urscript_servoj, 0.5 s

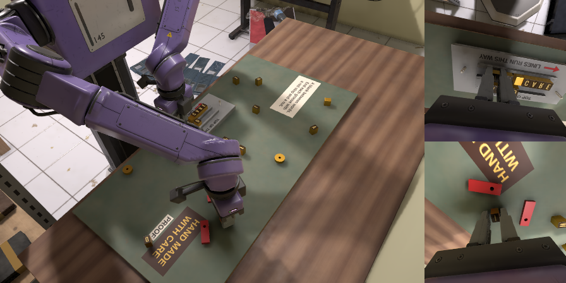R joints 103 15 42 57 -30 -75 -16, 638 -182 34, 0 0 -100, -90 44 0, 22. L joints 127 -7 48 104 -38 -52 96, 376 -51 49, 0 0 -100, -3 100 0, 13. Torso joints 713. Camera 871 -423 687, -46 46 -76, 76 64 -8
servoj([1.8061, 0.2574, 0.7404, 0.9894, -0.5265, -1.3101, -0.2816]) # right
rq_move(196) # right
servoj([2.2102, -0.1197, 0.8458, 1.8170, -0.6718, -0.9069, 1.6727]) # left
rq_move(220) # left
set_torso([0.713])

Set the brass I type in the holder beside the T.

servoj([1.8264, 0.2645, 0.7411, 1.0060, -0.5209, -1.3212, -0.2736]) # right
rq_move(239) # right
servoj([2.2138, -0.1127, 0.8523, 1.8189, -0.6686, -0.9172, 1.6751]) # left
rq_move(179) # left
